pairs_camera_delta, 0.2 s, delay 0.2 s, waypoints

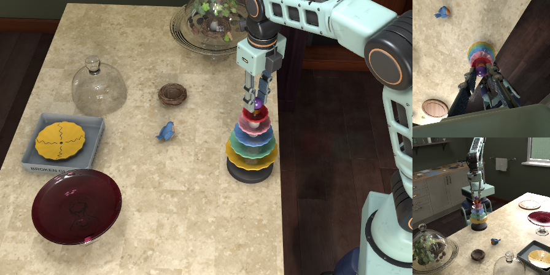R 120 -92 1229, 0 64 77, 76 -50 41, 29. Base. Camera 1143, 0 -64 -77

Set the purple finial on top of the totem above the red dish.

position x=+0 y=+3 z=+3 rotation rx=+0.2 ry=+0.0 rz=+0.0 grip=-6 | base forward=+0 left=+0 turn_left=+0.0
